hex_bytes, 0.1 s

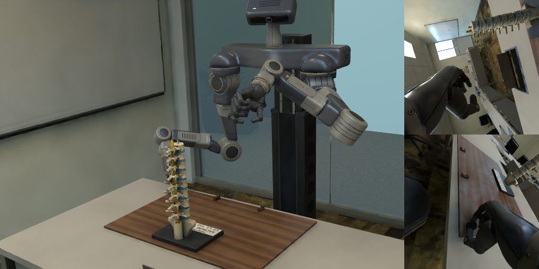R -137 766 1942, 1 100 0, 41 0 -91, 7, tips 19 31 107, 18 61 109, 6 44 64, -10 41 57, -21 40 52. L 116 375 1458, 10 50 -86, 99 0 12, 10, tips 18 -29 107, 17 -65 108, 6 -43 74, -10 -40 66, -21 -39 60. Base. Camera 780, -2 27 96, 100 6 0

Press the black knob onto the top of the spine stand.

7EC83876D800800800FFF800800800800800800800800800800800800800800800800800800800800800E49800800800800800800800800800800800800800800800800800800
